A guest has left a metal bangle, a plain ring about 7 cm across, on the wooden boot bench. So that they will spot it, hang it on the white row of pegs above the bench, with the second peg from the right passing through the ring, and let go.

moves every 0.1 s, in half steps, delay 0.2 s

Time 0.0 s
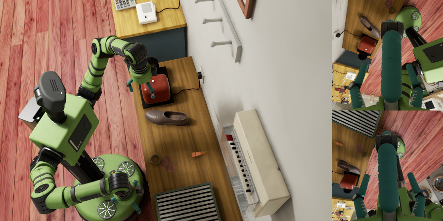C559 R436814332500600500463500407102e368771324 L452774440500600500463500407102e408752482

hold
L498512499
L498530499500498500500e508508524
L497558496500496500500e522520546
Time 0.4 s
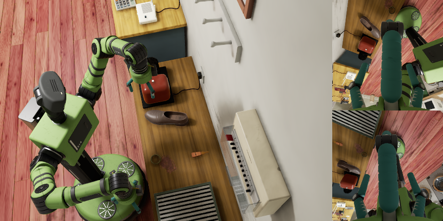C559 R436814332500600500463500407102e368771324 L452774440500600500463500407102e408752482

L498586495500494500500e537536562
L496612494500492500500e550550571
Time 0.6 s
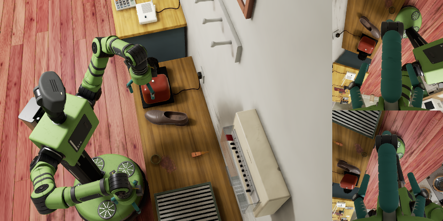C559 R436814332500600500463500407102e368771324 L451778440500600500464500407102e409753485

L495628493500492500500e557562570
L494636490498490499500e555564562
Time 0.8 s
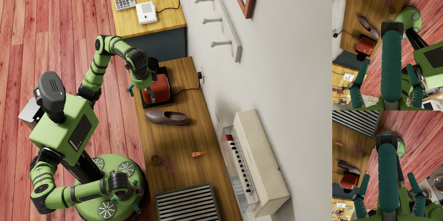C559 R436814332500600500463500407102e368771324 L451786440500600501466501406102e413756491

L492640489498490499500e551564551
L490642489499488502500e545560540
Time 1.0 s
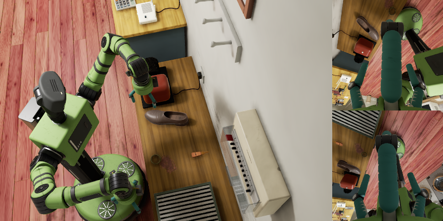C559 R436814332500600500463500407102e368771324 L451798439500600501468501405102e417762496

L490642489499488502500e539552530
L492642489499488502500e533544520
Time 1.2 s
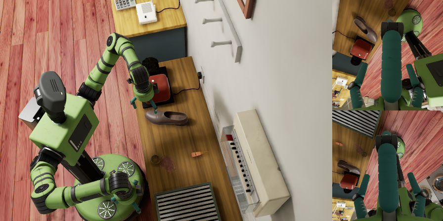C559 R436814332500600500463500407102e368771324 L450809438500600500471500404102e421767500

L494644490500488500500e529540514
L493644492500488500500e538550509
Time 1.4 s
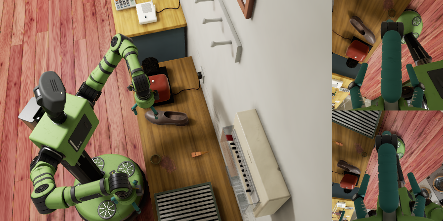C559 R436814332500600500463500407102e368771324 L450821437500600500475500403102e424771502

L491644491500486500500e542556505
L492642489498486499500e543554498
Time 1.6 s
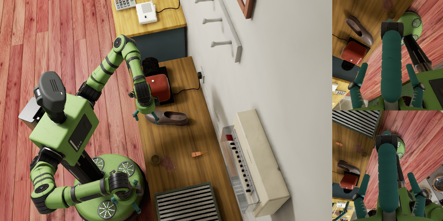C559 R436814332500600500463500407102e368771324 L449833436500600501478501402102e427774502

L492642489498486499500e544560492
L492642489498486499500e545562486
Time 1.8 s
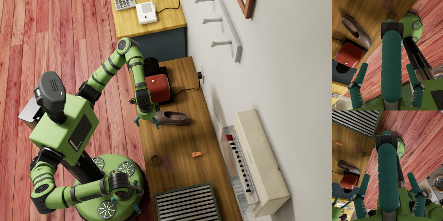C559 R436814332500600500463500407102e368771324 L448845435500600501483501402102e431779502

L491642491499488502500e547576485
L493642492499488502500e546580482
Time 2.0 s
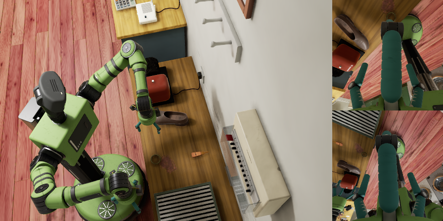C559 R436814332500600500463500407102e368771324 L448857435500600500487500401102e435784501

L493644492500488500500e544582477
L494644490498488499500e540590477
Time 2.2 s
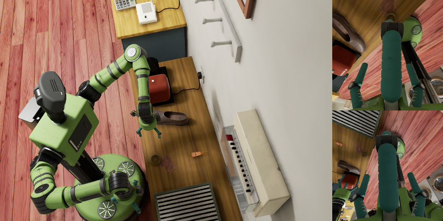C559 R436814332500600500463500407102e368771324 L447869434500600501490501401102e439791499

L492644489498488499500
L492642489498488499500e530596475
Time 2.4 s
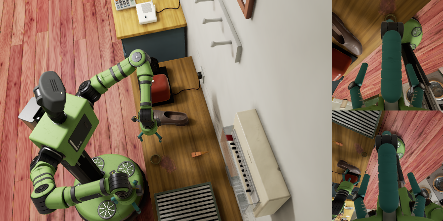C559 R436814332500600500463500407102e368771324 L447881433500600501494501400102e442797497

L494642490498490499500e525598472
L493642492500490500500
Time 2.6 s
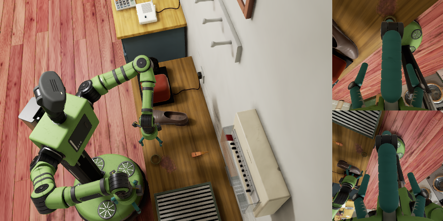C559 R436814332500600500463500407102e368771324 L446893432500600500497500400102e445805495

L495642493500492500500
L495636493e506600474
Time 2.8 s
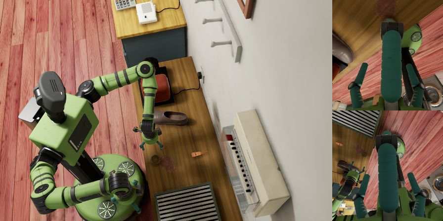C559 R436814332500600500463500407102e368771324 L445905431500600500500500400102e447814492

L495624493
L495602496
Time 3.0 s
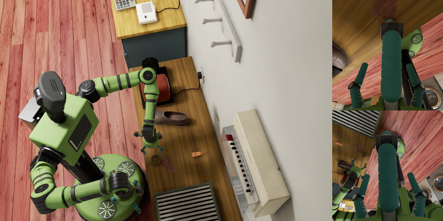C559 R436814332500600500463500407102e368771324 L445920431499600500502500400102e448821489

L499576497
L498548499
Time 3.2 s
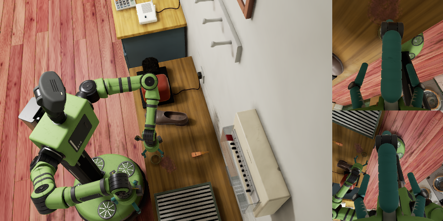C559 R436814332500600500463500407102e368771324 L444928430499600500502500400102e448829487

L500524500
hold
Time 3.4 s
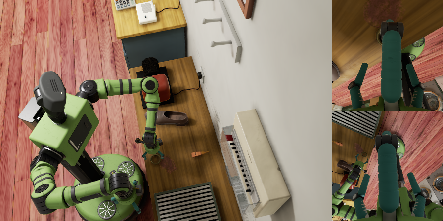C559 R436814332500600500463500407102e368771324 L444932430499600500502500400102e448832486

hold
L500500500
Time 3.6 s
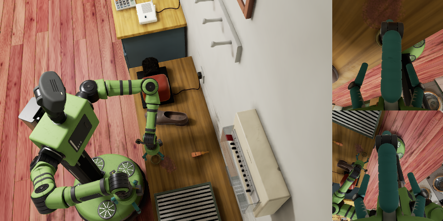C559 R436814332500600500463500407102e368771324 L444933430500600500502500400102e447833485

hold
L500502500
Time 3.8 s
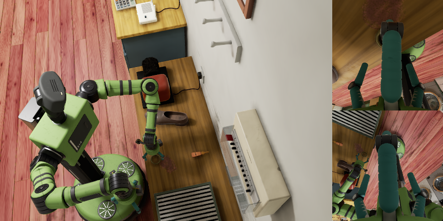C559 R436814332500600500463500407102e368771324 L444933430500600500502500400102e447833485

L502514501
L504532502
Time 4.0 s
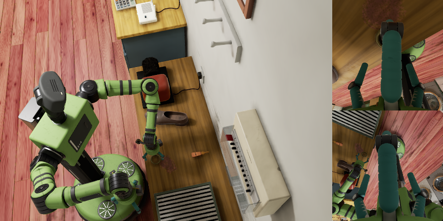C559 R436814332500600500463500407102e368771324 L444933430500600500502500400102e447833485

L504552500
L504562500
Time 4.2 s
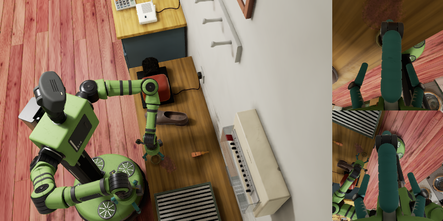C559 R436814332500600500463500407102e368771324 L445936430500600500502500400102e447834485

L503560499
L502552501
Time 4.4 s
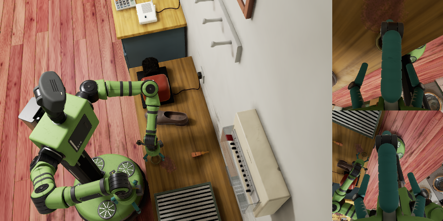C559 R436814332500600500463500407102e368771324 L445940430499600500502500400102e447837483

L500540500
L500528500
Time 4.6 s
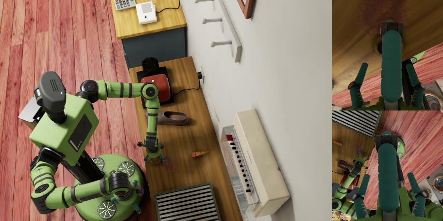C559 R436814332500600500463500407102e368771324 L445945430499600500502500400102e446840482

L500516500
hold
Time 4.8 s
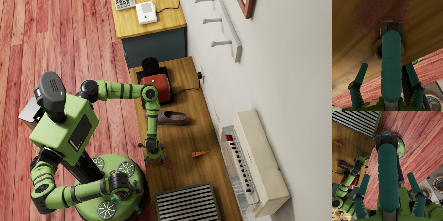C559 R436814332500600500463500407102e368771324 L445947430499600500502500400102e446842481

hold
L500502500500498500460
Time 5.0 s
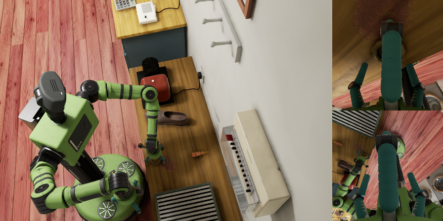C559 R436814332500600500463500407102e368771324 L445948430500600500502500400102e446843481

L500500500500498500460
L500500500500500500460
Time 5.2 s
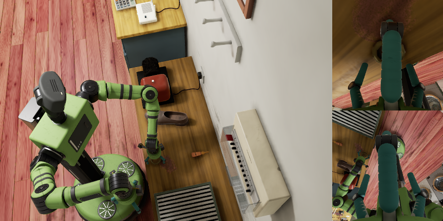C559 R436814332500600500463500407102e368771324 L445948430500600500502500400102e446843481

L500500500500500500460
L500500500500500500460
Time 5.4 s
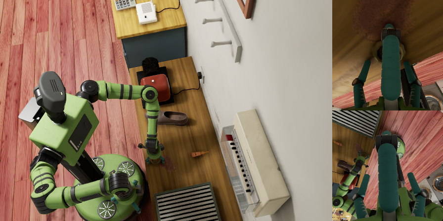C559 R436814332500600500463500407102e368771324 L445948430500600500503500400067e446843481

L500500500500500500490
L500500500500500500490
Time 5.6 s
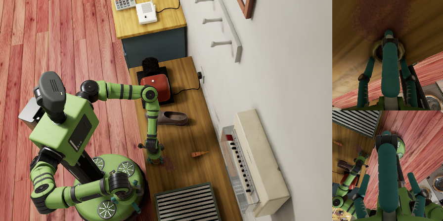C559 R436814332500600500463500407102e368771324 L445948430500600500503500400066e446843481

L499500502500500500490
hold
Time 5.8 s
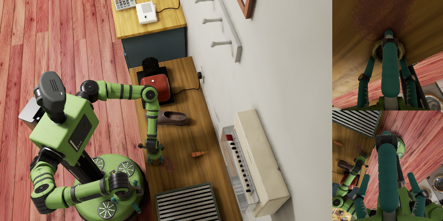C559 R436814332500600500463500407102e368771324 L445948430500600500503500400066e446843481

hold
hold
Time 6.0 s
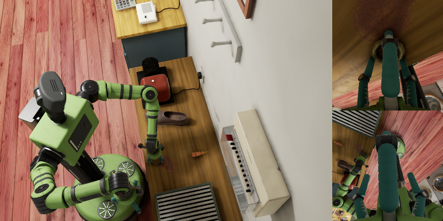C559 R436814332500600500463500407102e368771324 L445948430500600500503500400066e446843481

hold
hold
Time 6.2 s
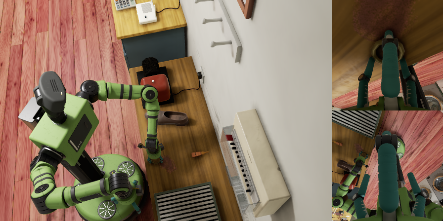C559 R436814332500600500463500407102e368771324 L445948430500600500503500400066e446843481

L501482498
L500460500
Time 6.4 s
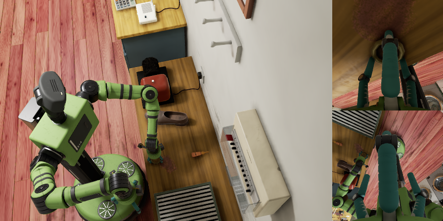C559 R436814332500600500463500407102e368771324 L445948430500600500503500400066e446843481

L504428502
L506402505500498500500e511434532
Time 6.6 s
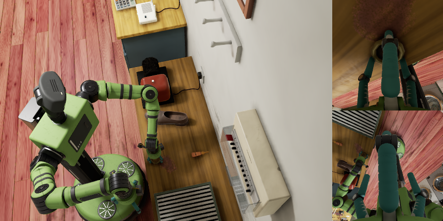C559 R436814332500600500463500407102e368771324 L445945430500600500503500400066e446841482

L509380509500494500500e510420540
L513366511500492500500
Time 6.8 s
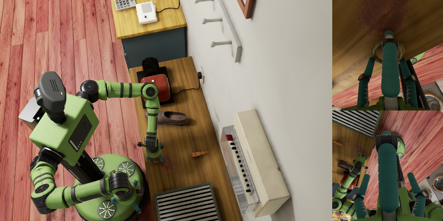C559 R436814332500600500463500407102e368771324 L446939431500600500503500400066e447837485

L514360513500492500500
L516358517502492501500
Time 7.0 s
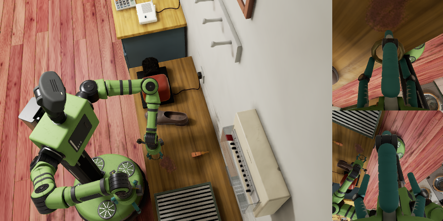C559 R436814332500600500463500407102e368771324 L447928431500600500505500400066e447830488

L517358519502492501500
L521358521502492501500
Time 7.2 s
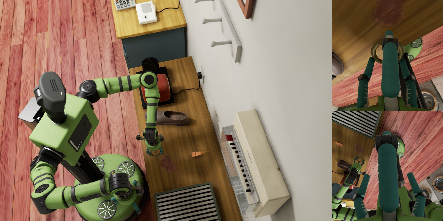C559 R436814332500600500463500407102e368771324 L448913433500600500508500400066e447823493

L521358521500490500500e478428545
L524360523501490498500
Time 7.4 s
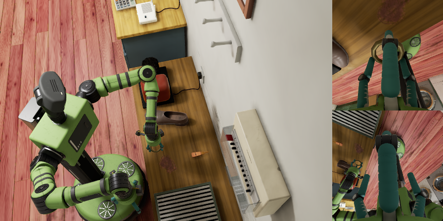C559 R436814332500600500463500407102e368771324 L450904434500600500510500400066e445817497

L526360524503490490500
L528360525502490481500
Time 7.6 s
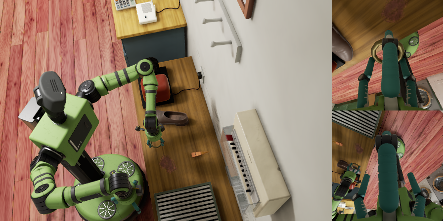C559 R436814332500600500463500407102e368771324 L451892436501600500513500401066e443811501

L530360525504490473500
L532360526504490469500e468440529
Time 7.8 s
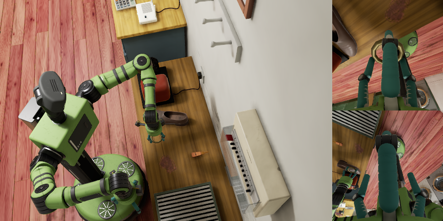C559 R436814332500600500463500407102e368771324 L454881438505600500515500401066e441806505

L534360527504490464500e467442526
L534360527503490461500e465440523
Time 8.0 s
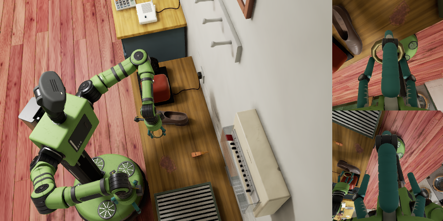C559 R436814332500600500463500407102e368771324 L457866441516599502519499402066e438801508

L534360527504488460500
L535360528502488459500
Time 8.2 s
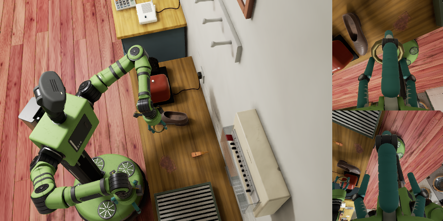C559 R436814332500600500463500407102e368771324 L459857443524597503521498402066e435796510

L535360528503490457500
L536360531501490456500
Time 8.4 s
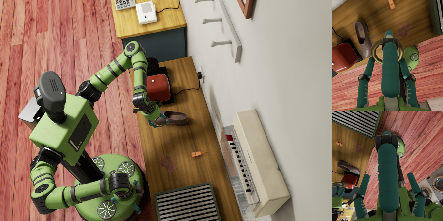C559 R436814332500600500463500407102e368771324 L462846445535593505524496403066e433792512

L538360532502490454500
L538358532500490453500e467464513
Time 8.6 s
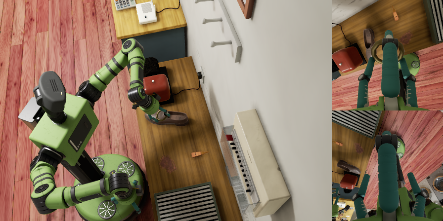C559 R436814332500600500463500407102e368771324 L465834447547588506525493404066e430789513

L538358532501492452500e467466513
L538358532501492452500e470468512
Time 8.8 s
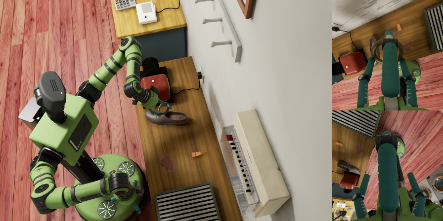C559 R436814332500600500463500407102e368771324 L468822450558581507527490404066e428787514

L537358533501494452500e472474511
L537358533499494451500e475478510
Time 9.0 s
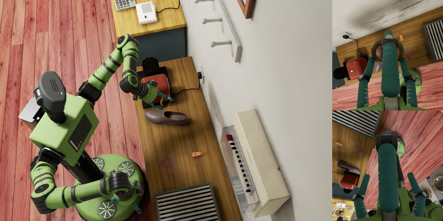C559 R436814332500600500463500407102e368771324 L472808453570570509527485405066e425784516

L537360533498494453500e477484511
L539360534498494453500e479486507
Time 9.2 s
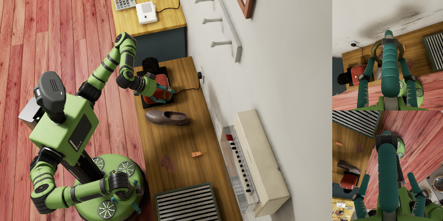C559 R436814332500600500463500407102e368771324 L474799455577563510527482405066e423782517

L539360534500496453500e481486507
L539358534500496453500e481486507
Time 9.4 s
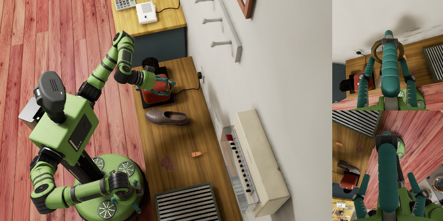C559 R436814332500600500463500407102e368771324 L479784459586549511525477406066e421781517

L537358533500498453500
L537358533501498456500
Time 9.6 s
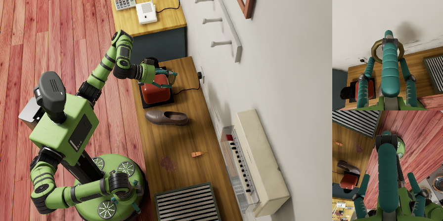C559 R436814332500600500463500407102e368771324 L481775461591541512524475406066e419779518

L538358536503500457500
L538360536504500460500
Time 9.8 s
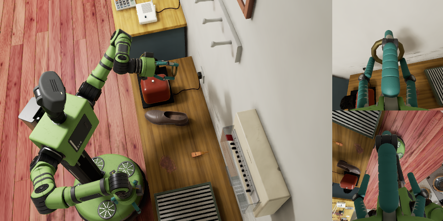C559 R436814332500600500463500407102e368771324 L484764464595529512521472406066e418778518

L538360536506500461500e503496493
L538362536505500462500
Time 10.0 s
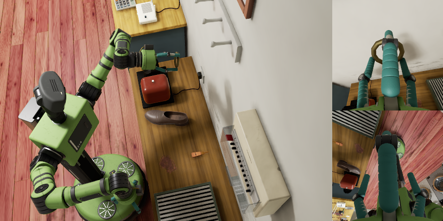C559 R436814332500600500463500407102e368771324 L488749468598515513517471406066e418778518

L537372533504500469500
L533388529503500475500
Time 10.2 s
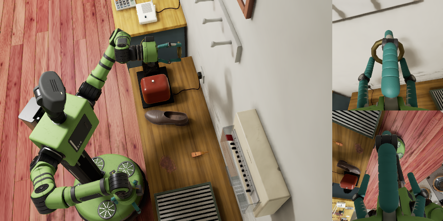C559 R436814332500600500463500407102e368771324 L491740470599507513514470406066e418777517

L524414523503500484500
L516438517
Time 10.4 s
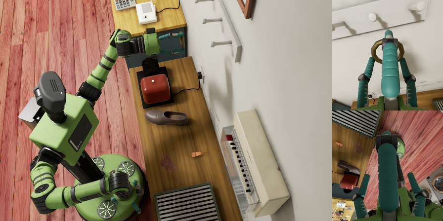C559 R436814332500600500463500407102e368771324 L494730473599499513512470405066e418776515

L511464510500500496500
hold
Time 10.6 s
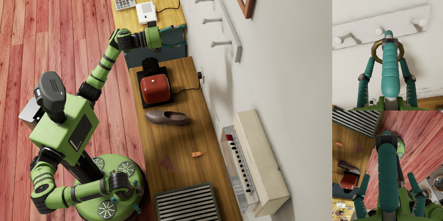C559 R436814332500600500463500407102e368771324 L495723474599496513511471405066e418774514

hold
hold
